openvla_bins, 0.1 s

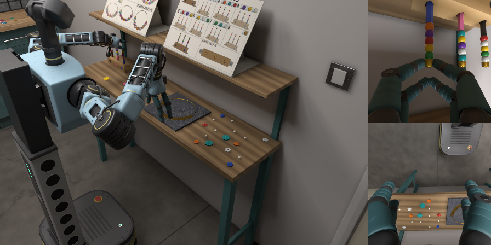R -108 -49 1155, -1 81 59, -66 -45 60, 112, tips 19 -66 131, 19 66 131, -19 66 131, -19 -66 131. L -377 -476 1917, 40 -6 91, -89 -28 37, 8, tips 18 11 130, 19 -14 130, -19 -6 129, -19 6 129. Base. Camera 1706, 1 -81 -58

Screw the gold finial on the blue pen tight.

128 128 128 128 128 128 255 128 128 128 128 128 128 128 128 128 128 128 128 129 128 128 128 143 139 0 128 128 128 128 128 128 128 128 128 128 128 128 128 128 128
